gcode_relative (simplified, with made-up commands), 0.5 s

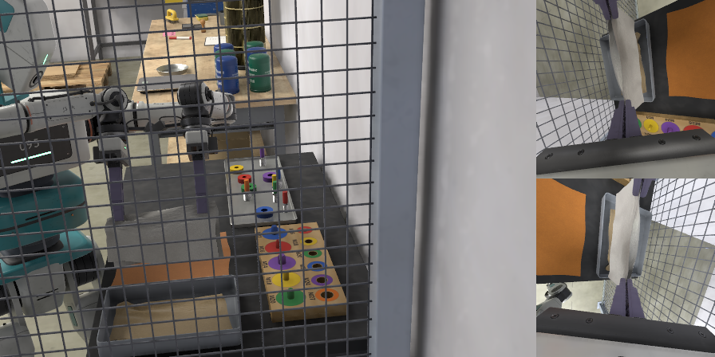R 435 78 1080, 42 -26 -87, 74 -46 49, 2. L 532 238 1080, 42 -26 -87, -74 45 -50, 2. Base. Camera 1759 -475 1756, -74 54 -40, 61 79 -5

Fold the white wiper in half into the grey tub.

T1 G91 G1 X0.3 Y0.4 Z0.1 A0.0 B0.0 C0.0 S0.2
T2 G91 G1 X0.0 Y-0.5 Z0.0 A0.0 B0.0 C0.0 S0.6
